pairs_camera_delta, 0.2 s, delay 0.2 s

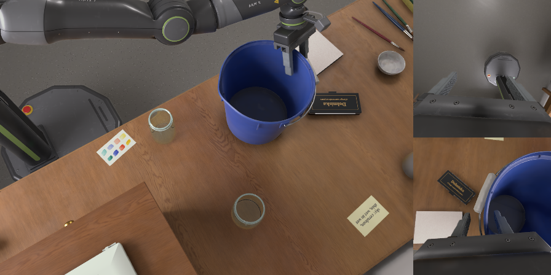R 239 -194 1026, 20 70 68, -70 59 -40, 52. L -516 -717 1054, -1 37 93, 53 79 -31, 110. Camera 1053, 1 -37 -93

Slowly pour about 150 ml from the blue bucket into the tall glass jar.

R: position x=+0 y=+0 z=+0 rotation rx=+0.0 ry=+0.1 rz=+0.0 grip=-51 | L: rotation rx=+0.0 ry=+0.1 rz=+0.0
